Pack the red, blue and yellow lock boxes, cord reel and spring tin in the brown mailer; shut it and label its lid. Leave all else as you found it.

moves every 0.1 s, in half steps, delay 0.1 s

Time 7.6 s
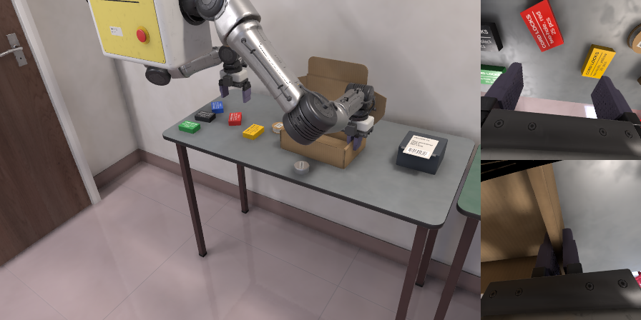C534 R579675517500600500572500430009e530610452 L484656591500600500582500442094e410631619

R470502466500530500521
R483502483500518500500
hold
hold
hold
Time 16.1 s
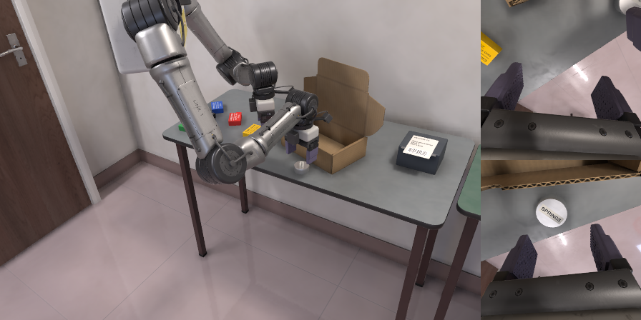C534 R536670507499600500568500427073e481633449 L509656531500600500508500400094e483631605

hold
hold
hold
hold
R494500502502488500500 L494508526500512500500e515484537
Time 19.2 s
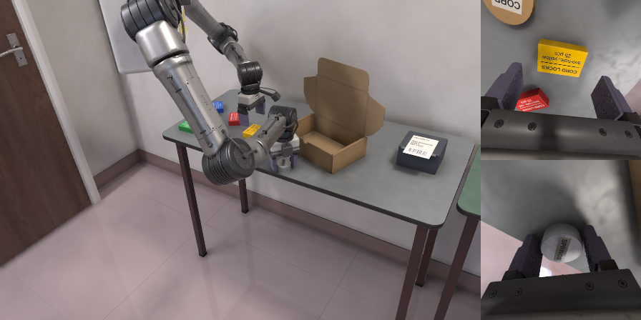C534 R522686514499600500597500525057e483629443 L499670573500600500441500419094e473615650

R500500500500500498495
hold
hold
hold
hold
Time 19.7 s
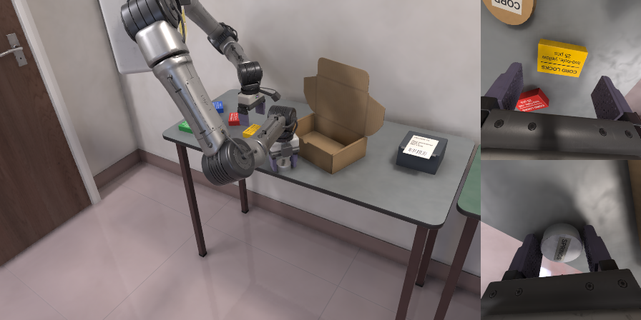C534 R522686514500600500597500525052e483629443 L498670573500600500441500419094e473615650

R500500500500500500495
hold
R500500500500500500495
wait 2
R500492500
R500476500
R500458500
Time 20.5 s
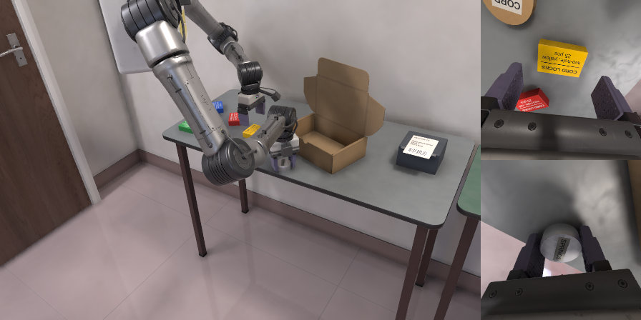C534 R522684514500600500597500525049e484629442 L498670573500600500441500419094e473615650

R502446500
R500448500
R500460500
R500476500
R500490500
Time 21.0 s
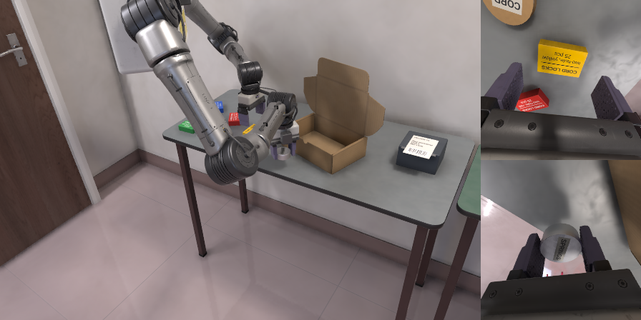C534 R522673514501600500597499525049e486627440 L498670573500600500441500419094e473615650

hold
hold
R518484499500494502500
R538464501500488502500
R562448503500482500500
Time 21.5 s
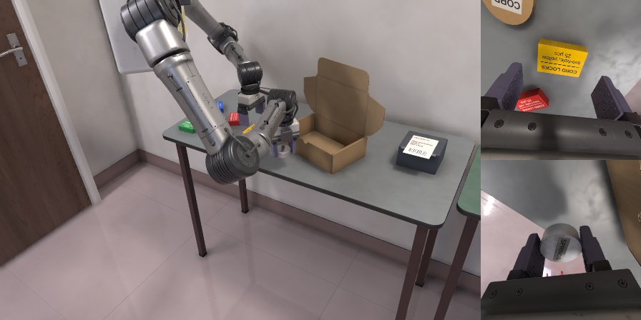C534 R524670514500600500596500528049e490625441 L498670573500600500441500419094e473615650

R574444504500478500500
R585450511500476500500
R593464517500476498500
R596480524500478498500
R594494527500482500500
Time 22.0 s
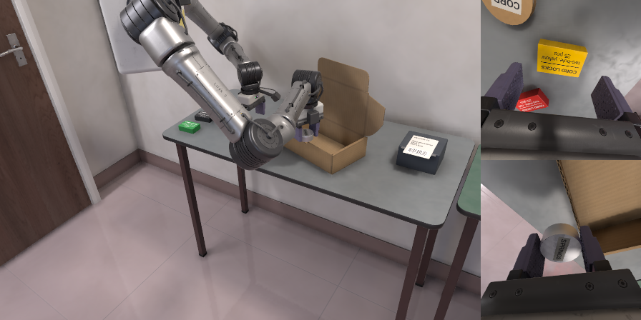C534 R546658517500600500588500547049e505617448 L499670573500600500441500419094e473615650

R590512529500484500500
R580528526500484498500
R551552516500490498500
R523572508500496498500
R504586500 L498500500
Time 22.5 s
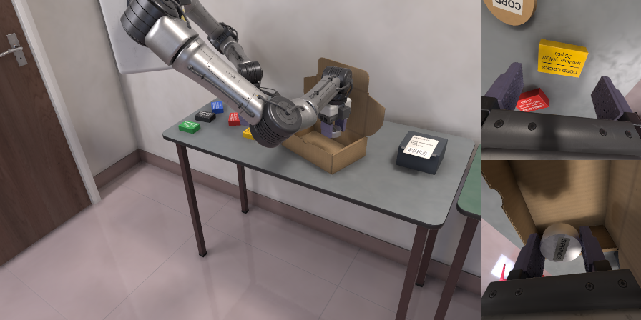C534 R565665523499600500582500558049e513614461 L499670573500600500441500419094e473615650

R498582500
R498566500
R500546500
R498534500
R498526500500500500513
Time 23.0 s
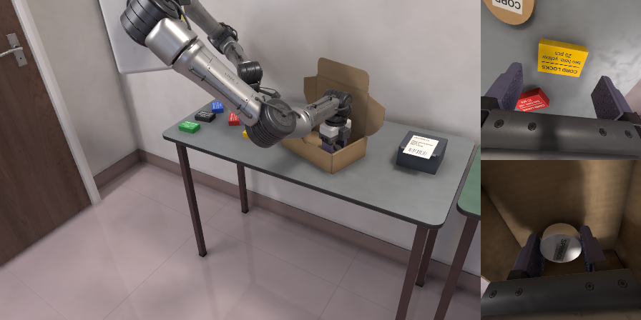C534 R565682523500600500582500558049e510617465 L499670573500600500441500419094e473615650

R500514500
hold
hold
hold
hold
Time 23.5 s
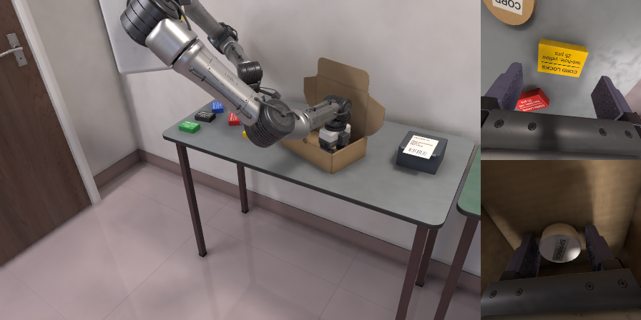C534 R565685523500600500582500558062e510618466 L499670573500600500441500419094e473615650

R500472500 L498522500500500500489
R500442500 L498544500
R500418498 L496554498
R500408496500500502468 L498550498
R511404489502500502500 L498544500
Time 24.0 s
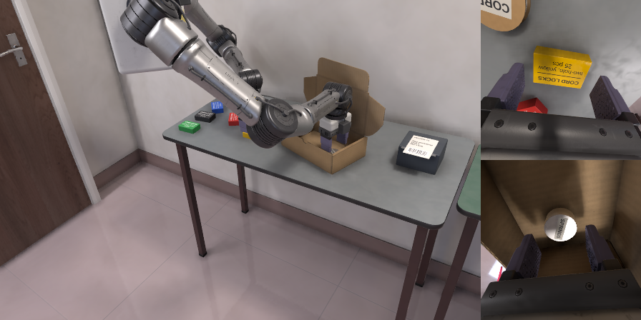C534 R565669522500600500582500558062e512614461 L498680573500600500441500419083e471618648

R522404480504500502500 L502536502
R533412462504500504500 L502522500
R544416451506500506500
R550420448508500507500
R552422448510500507500
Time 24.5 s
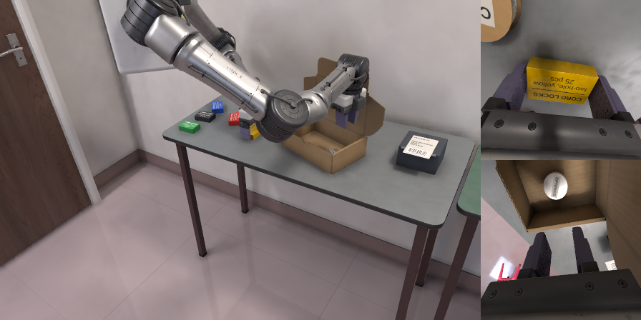C534 R574646512496600505582500558030e519605453 L498685573500600500441500419083e470619647

R558424456510500507500
R565426467512500507500
R574440498513500509500
R580456524515500511500
R567476539513500509500
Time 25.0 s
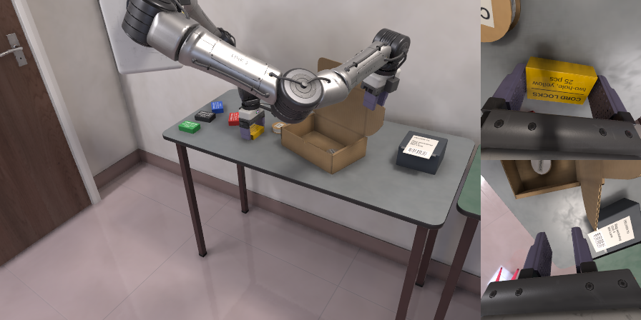C534 R592629508488598516582500558030e528591459 L498685573500600500441500419083e470619647

R547490536510500507500
R525500520
R508500507502500500500
hold
hold
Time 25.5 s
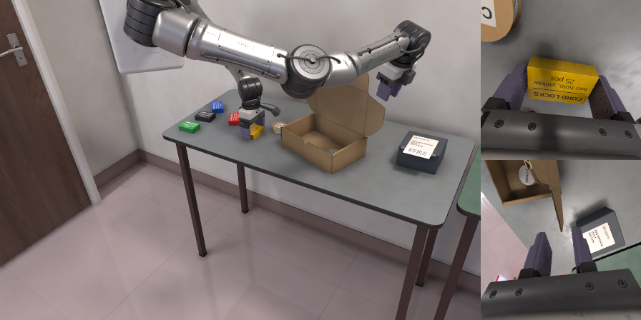C534 R599627512485597521581500558030e532586468 L498685573500600500441500419083e470619647

L500500500500500500495
hold
L500500500
R500500500 L500500500500500500495
L500500500500500500495
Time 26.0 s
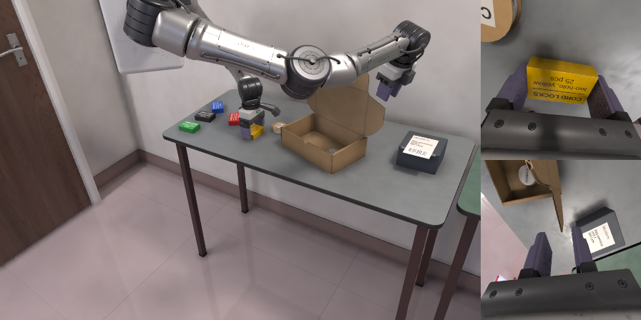C534 R599627513485597521582500558030e532586468 L498685573500600500441500419075e470619647

L500500500500500500495
hold
L500500500500500500495
L500498500
L500484500
L500466500
L502452500
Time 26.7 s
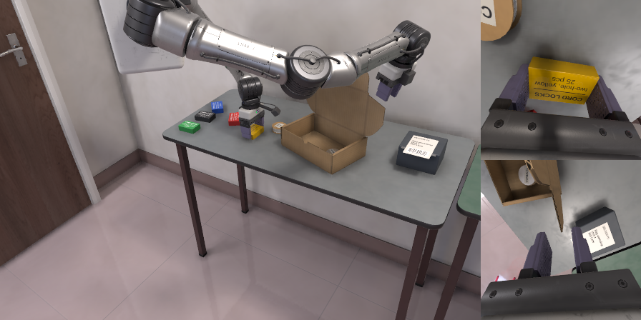C534 R599627513485597521582500558030e532586468 L498683573500600500441500419074e470618648

L502446502500500500505
L500452502
L500466500
L500482498
hold
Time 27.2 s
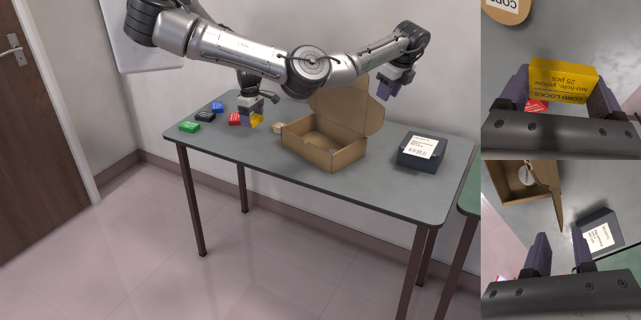C534 R599627513485597521582500558030e532586468 L498672573500600500441500419074e472616650

hold
hold
L521486490500510500500
L544470477500520500500e548488480
L571464463500522500500e567486467
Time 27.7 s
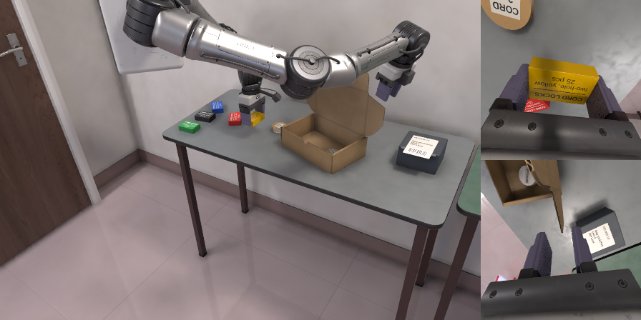C534 R599627513485597521582500558030e532586468 L502668571500600500435500424074e477615648

L586466456500522500500
L592470451500518500500
R500500500 L594474451500516500500
L596480451500514500500
L596482449500512498500
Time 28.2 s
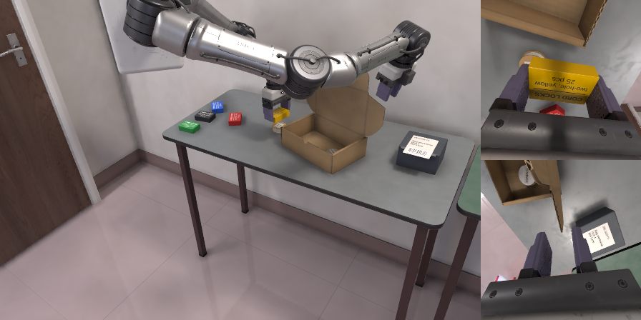C534 R599627513485597521582500558030e532586468 L526661558499600500424499436074e495611634

L594486449500510498500
L590494451500510500500
L569526465500508500500
L544560479
L517584491500502498500
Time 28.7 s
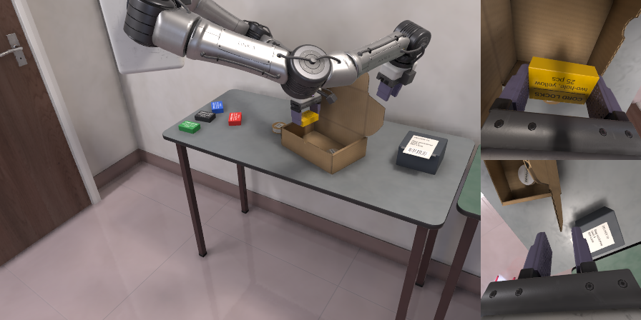C534 R599627513485597521582500558030e532586468 L547665547499600500419499441074e505610617

L502588498
L498574502
L498556502
L498540502
L498528502500500500513e498504494
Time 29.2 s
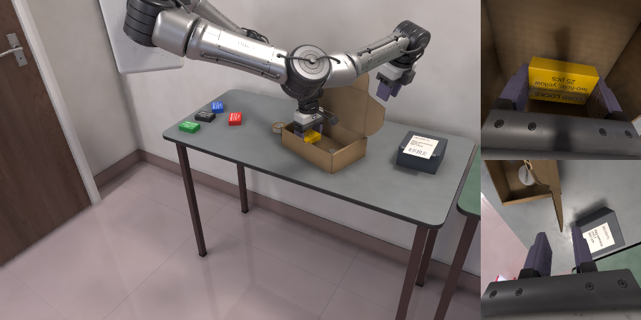C534 R599627513485597521582500558030e532586468 L547683547500600500419500442074e502615612

L500514500
hold
hold
L500500500
hold
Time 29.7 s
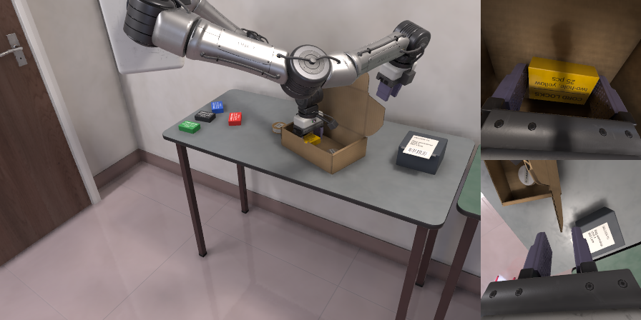C534 R599627513485597521582500558030e532586468 L547684547500600500419500442087e502615611

hold
hold
L500476500
L500448500
L502424500
L498414504500498500507
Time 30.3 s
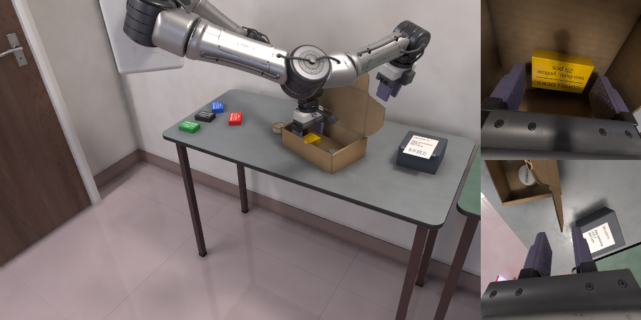C534 R599627513485597521582500558030e532586468 L547675547500600500419500442087e504612615

L483420515500494500500
L464438529500486500500
L442470548500478502500
L425498560500472502500e452510573
L419512566500470500500e442512576
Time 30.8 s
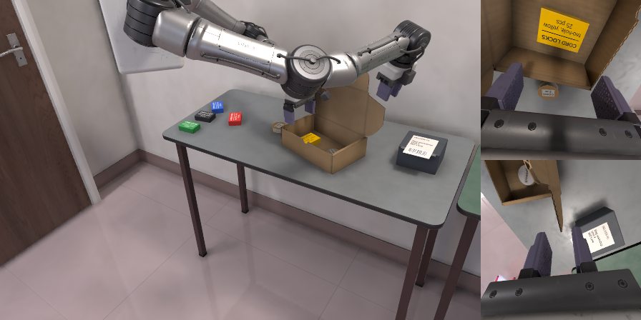C534 R599627513485597521582500558030e532586468 L536662556500600500428500430094e498611629

L419514566500470500500
L421514564500470502500
L421512564500470502500
L421512566500470500500
L421512564500470500500
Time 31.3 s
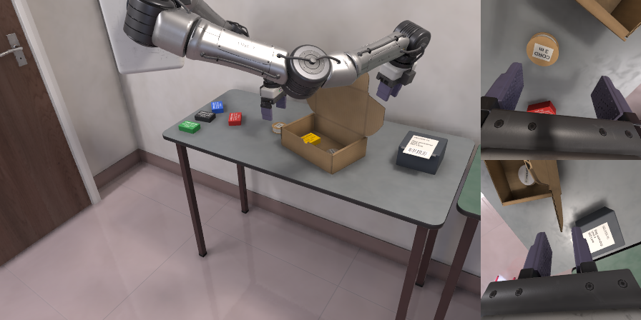C534 R599627513485597521582500558030e532586468 L515665574500600500450500413094e480613648

L421512564500470500500
L423512564500470500500
L421512564500470502500
L421512564500470502500
L423510564500470500500
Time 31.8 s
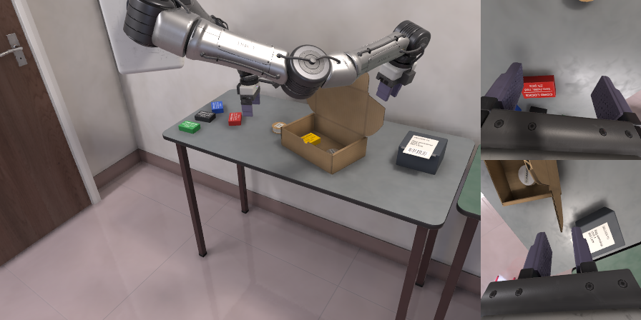C534 R599627513485597521582500558030e532586468 L494668591500600500476500403094e459608664

L425510562500470500500
L440508550500476500500
L457506535500484500500e470466526
L479504518
hold
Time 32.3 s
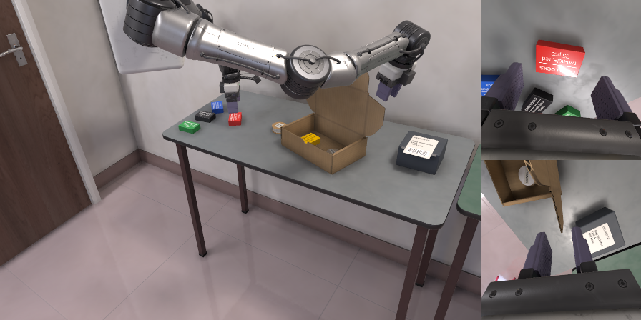C534 R599627513485597521582500558030e532586468 L480670603500600500495500400094e447598673

hold
hold
L500522500502498500489
L500544500
L498554498
L500550498
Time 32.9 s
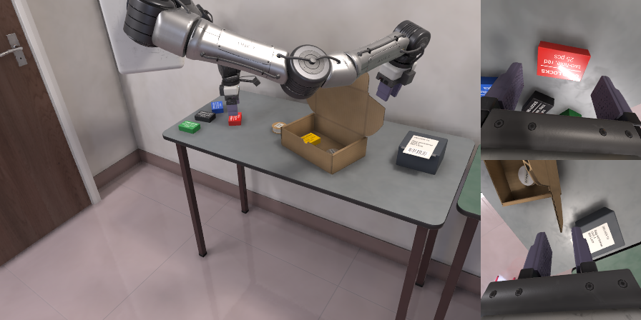C534 R599627513485597521582500558030e532586468 L480676602500600500495500400085e446602671

L500544500
L500536502
L500522500
hold
hold
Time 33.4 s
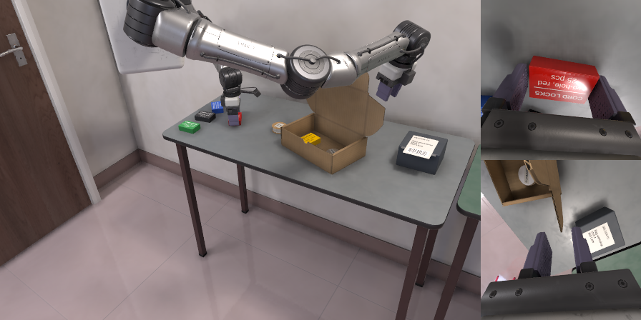C534 R599627513485597521582500558030e532586468 L480685602500600500495500400083e446605668

hold
L500500502500500500495
L500500500
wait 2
L500500500500500500495
hold
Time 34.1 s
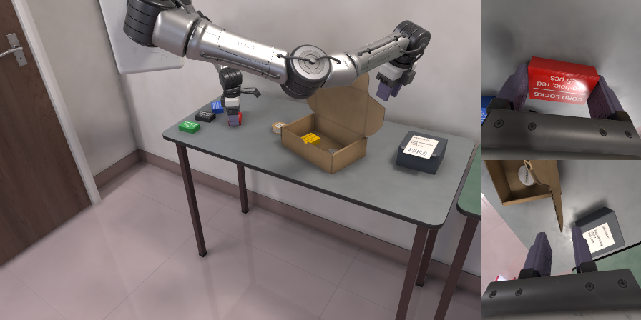C534 R599627513485597521582500558030e532586468 L480685602500600500495500400075e446605668

L500500500500500500495
hold
L500492500500500500495
L500476500
L500458502
L500446500
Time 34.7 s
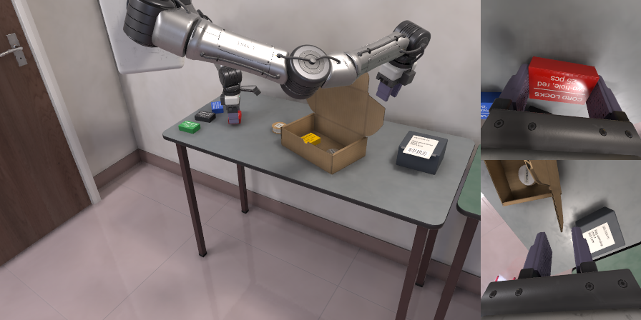C534 R599627513485597521582500558030e532586468 L480681602500600500495500400074e446603670

L500448500
L500458500
L500476500
L500490500
hold
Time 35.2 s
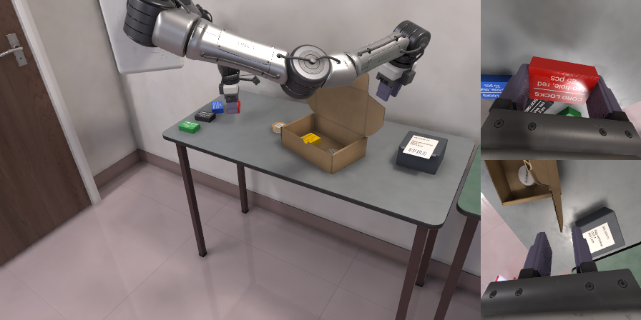C534 R599627513485597521582500558030e532586468 L480672602500600500495500400074e446599672

hold
L521490484500508500500
L545480463500518500500
L566472445498526500500
L577468436500530500500e580534456
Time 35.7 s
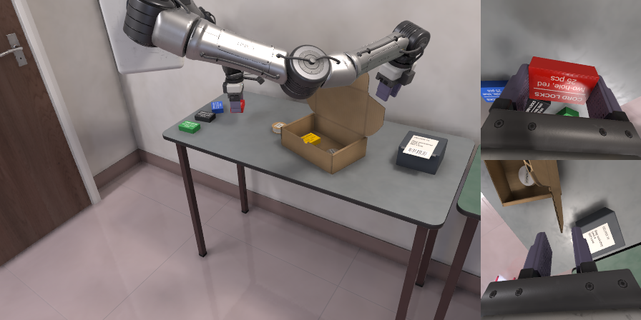C534 R599627513485597521582500558030e532586468 L488668596500600500484500401074e453604668

L581466434500530500500
L583468432500530500500
L583470432500532500500
L583474432500532500500
L583480432500532500500
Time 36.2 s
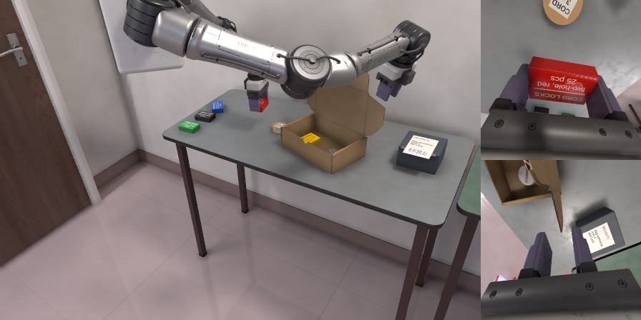C534 R599627513485597521582500558030e532586468 L510660578500600500456500410074e476611653

L584484430500532500500
L584488428500532500500
L586492428500532500500
L586498430500534498500
L585502432498534498500
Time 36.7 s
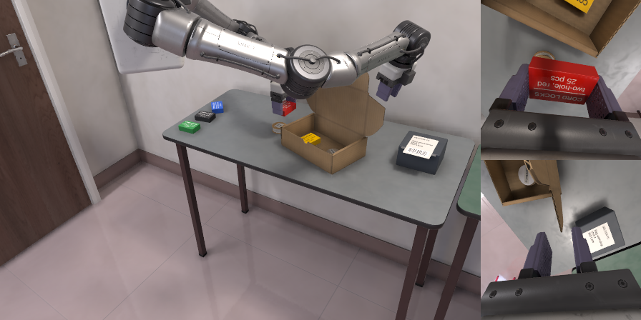C534 R599627513485597521582500558030e532586468 L533657559500600501431500427074e497610633

L579516436498530500500
L568534445500526500500
L543560463500516498500
L517578485500506498500
L500576500e491518481
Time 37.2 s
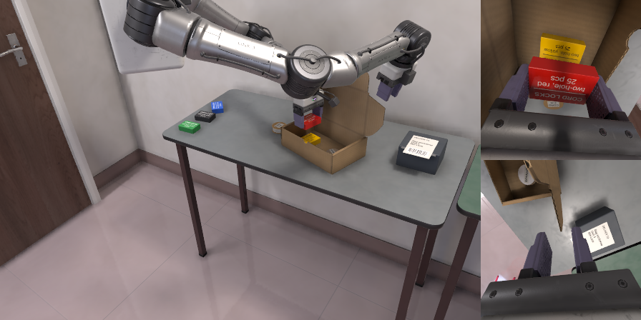C534 R599627513485597521582500558030e532586468 L547669547500600500419500442074e505611616

L498558504
L500540502
L500530500500500500513
L498516500
hold
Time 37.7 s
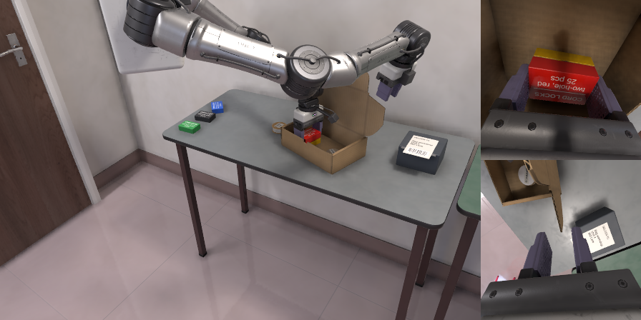C534 R599627513485597521582500558030e532586468 L547679547500600500419500442074e503613613

hold
hold
hold
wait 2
L502474500
L500446500500500500493
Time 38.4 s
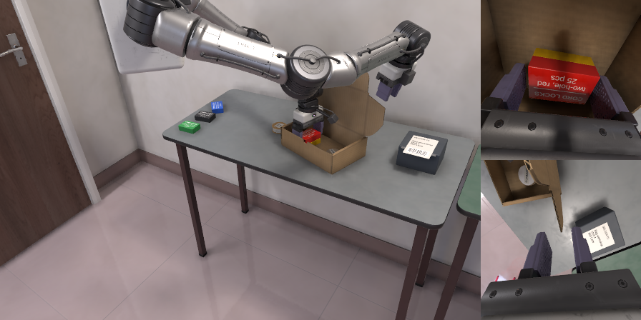C534 R599627513485597521582500558030e532586468 L547677547500600500419500442087e503613614

L498422504498498500500
L489416515500492500500
L469434542500478500500
L449462564500464500500
L436494581500456502500
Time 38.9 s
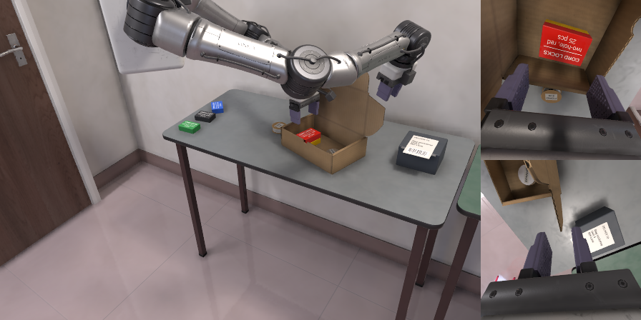C534 R599627513485597521582500558030e532586468 L541660555501600500428500431080e501610627

L434516581500454502500
L436536577500456502500e432512571
L442548570500460500500
L455544557500468500500
L469532540500478500500
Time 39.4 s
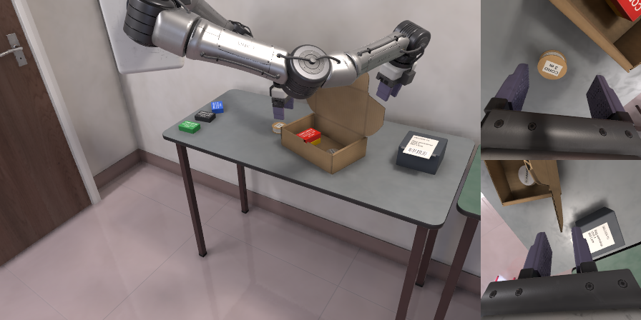C534 R599627513485597521582500558030e532586468 L526668574500600500459500409080e484613644

L485516519500488500500
L496506506
hold
hold
L498522500500502500484
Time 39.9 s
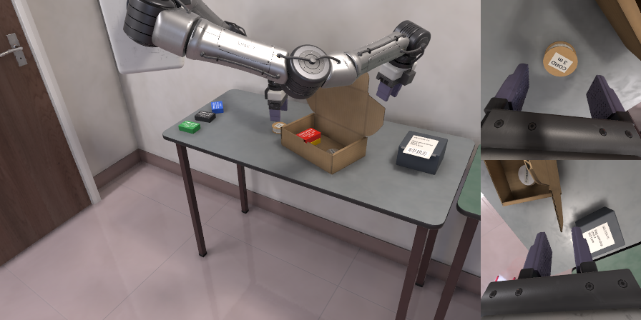C534 R599627513485597521582500558030e532586468 L524670577500600500464500407080e481614646

L498544502
L496554502
L498548500
L500544500
L500536500
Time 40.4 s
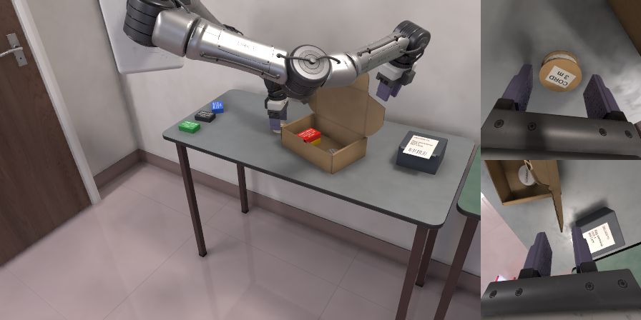C534 R599627513485597521582500558030e532586468 L523683577500600500463500407064e479617643

L500522500
hold
hold
hold
L500500500500498500495
hold
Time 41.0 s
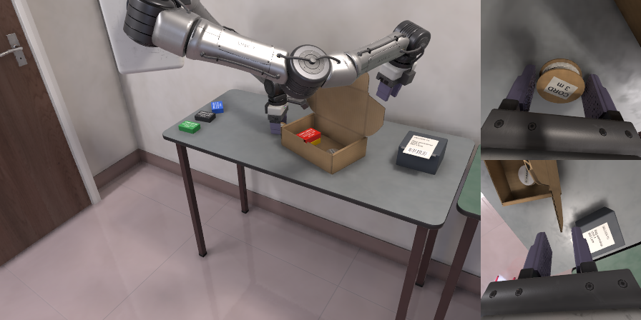C534 R599627513485597521582500558030e532586468 L523685577500600500463500407064e478618642

hold
hold
hold
L500500500500502500495
hold
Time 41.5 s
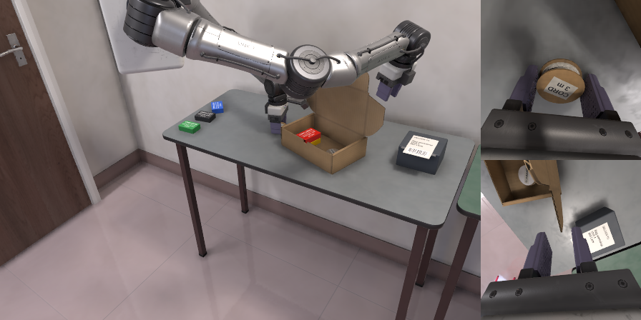C534 R599627513485597521582500558030e532586468 L523685577500600500463500407055e478618642

L500500500500500500495
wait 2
L500490500
L500476500
L502460502
L502448502
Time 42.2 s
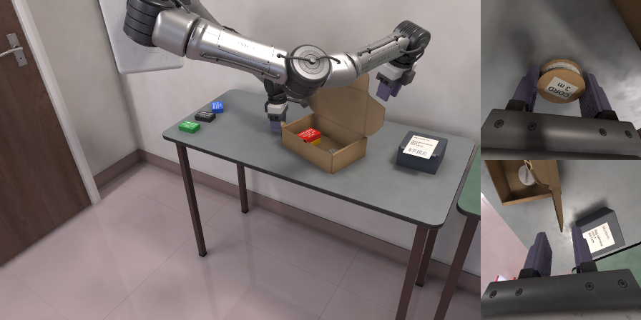C534 R599627513485597521582500558030e532586468 L523682577500600500463500407055e479617644

L500446500
L500458500
L500476500
L500490500
hold
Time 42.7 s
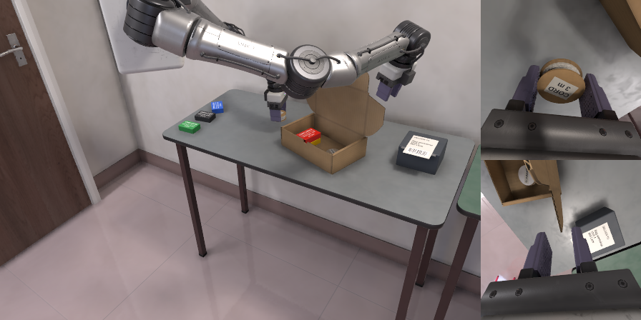C534 R599627513485597521582500558030e532586468 L523672577500600500463500407055e480614646

hold
hold
L511478485500512500500
L526456470500526500500e545482483
L544440451500536500500
L553442438500540502500
